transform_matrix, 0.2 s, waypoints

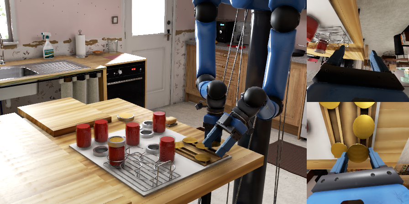R 400 148 70, 0 0 -100, -98 -17 0, 63. L 583 301 153, 65 -21 -73, 32 95 0, 77. Base. Camera 1476 1027 669, -62 -72 -30, -76 65 1
right matrix: 0.175 -0.985 0.002 0.400 -0.985 -0.175 0.000 0.148 0.000 -0.002 -1.000 0.070; gripper: 0.063
left matrix: -0.692 0.319 0.648 0.583 0.236 0.948 -0.215 0.301 -0.682 0.004 -0.731 0.153; gripper: 0.077
base: 0.000 0.000 0.000

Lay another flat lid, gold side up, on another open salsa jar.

right matrix: 0.471 -0.882 0.002 0.435 -0.882 -0.471 0.001 0.131 0.000 -0.002 -1.000 0.096; gripper: 0.060
left matrix: -0.692 0.319 0.647 0.584 0.236 0.948 -0.215 0.301 -0.682 0.004 -0.731 0.152
